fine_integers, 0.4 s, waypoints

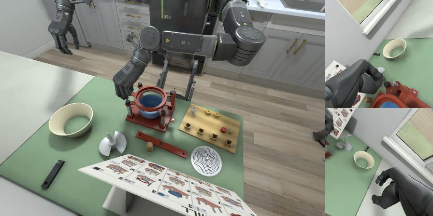R 413 -374 231, 0 0 -100, 100 -1 0, 34, tips 15 22 124, 24 71 125, 7 71 125, -10 40 66, -22 39 60. L 525 -63 160, 6 -4 -100, -86 50 -7, 0, tips 14 -46 121, 25 -51 126, 4 -51 125, -10 -42 60, -21 -41 54. Base. Camera 866 191 562, -62 -19 -76, -32 95 3
41330,-37357,23079,-22329,-22095,-4,3373,1527,2221,12447,2365,7103,12529,668,7084,12523,-992,3988,6572,-2157,3860,5960,52456,-6317,16047,-15458,26963,-958,0,1445,-4632,12105,2532,-5124,12605,423,-5131,12544,-993,-4177,5995,-2118,-4054,5427,0,0,0

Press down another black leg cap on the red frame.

41290,-37379,23071,-22242,-22197,-4,3373,1549,2221,12444,2382,7089,12525,666,7091,12520,-997,3985,6562,-2110,3910,5928,52405,-6368,15570,-15477,26927,-1010,0,1340,-4553,12122,2478,-5099,12614,426,-5231,12589,-1000,-4173,6009,-2142,-4056,5399,11,-6,-2
